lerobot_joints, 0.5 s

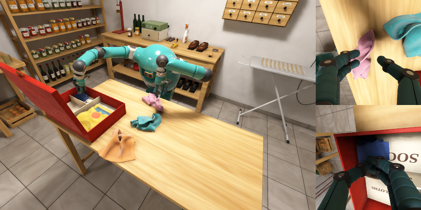R joints 127 48 -84 52 83 -105 -60, 673 -266 84, 0 -37 -93, 1 93 -37, 0, tips 0 -1 144, 12 4 146, -12 4 146. L joints 113 88 -53 114 -69 106 48, 443 273 140, -1 -1 -100, 99 -17 -1, 35, tips 0 27 145, 12 -25 147, -12 -26 147. Torso joints 330. Base. Camera 1174 658 714, -68 -37 -63, -51 86 5
{"right_j1.pos": 127.3, "right_j2.pos": 47.7, "right_j3.pos": -84.4, "right_j4.pos": 52.1, "right_j5.pos": 82.9, "right_j6.pos": -104.8, "right_j7.pos": -60.4, "right_grip.pos": 0, "right_thumb_x.pos": 0.0, "right_thumb_y.pos": -1.2, "right_thumb_z.pos": 144.1, "right_index_x.pos": 11.5, "right_index_y.pos": 4.2, "right_index_z.pos": 145.8, "right_middle_x.pos": -11.5, "right_middle_y.pos": 4.1, "right_middle_z.pos": 145.8, "left_j1.pos": 113.0, "left_j2.pos": 88.2, "left_j3.pos": -53.2, "left_j4.pos": 114.5, "left_j5.pos": -69.1, "left_j6.pos": 106.0, "left_j7.pos": 48.1, "left_grip.pos": 28, "left_thumb_x.pos": 0.0, "left_thumb_y.pos": 26.6, "left_thumb_z.pos": 145.2, "left_index_x.pos": 11.5, "left_index_y.pos": -25.0, "left_index_z.pos": 146.9, "left_middle_x.pos": -11.5, "left_middle_y.pos": -25.5, "left_middle_z.pos": 146.7, "t1.pos": 330.0, "forward.pos": 0.0, "left.pos": 0.0, "turn_left.pos": 0.0}

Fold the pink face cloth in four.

{"right_j1.pos": 128.3, "right_j2.pos": 48.7, "right_j3.pos": -81.4, "right_j4.pos": 51.4, "right_j5.pos": 85.8, "right_j6.pos": -105.7, "right_j7.pos": -61.1, "right_grip.pos": 0, "right_thumb_x.pos": 0.0, "right_thumb_y.pos": -3.4, "right_thumb_z.pos": 144.1, "right_index_x.pos": 11.5, "right_index_y.pos": 5.2, "right_index_z.pos": 145.8, "right_middle_x.pos": -11.5, "right_middle_y.pos": 5.2, "right_middle_z.pos": 145.8, "left_j1.pos": 113.0, "left_j2.pos": 88.2, "left_j3.pos": -53.2, "left_j4.pos": 114.5, "left_j5.pos": -69.1, "left_j6.pos": 106.0, "left_j7.pos": 48.1, "left_grip.pos": 27, "left_thumb_x.pos": 0.0, "left_thumb_y.pos": 26.9, "left_thumb_z.pos": 145.2, "left_index_x.pos": 11.5, "left_index_y.pos": -24.8, "left_index_z.pos": 146.9, "left_middle_x.pos": -11.5, "left_middle_y.pos": -25.6, "left_middle_z.pos": 146.7, "t1.pos": 330.0, "forward.pos": -0.2, "left.pos": 0.0, "turn_left.pos": 0.0}
